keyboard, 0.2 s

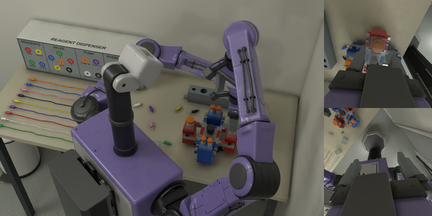R 177 854 845, 0 100 0, 63 0 -78, 94. L 247 1237 1099, 0 100 1, -27 1 -96, 57. Base. Camera 1414, -2 72 69, 100 2 0

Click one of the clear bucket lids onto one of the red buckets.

L> f1 x10
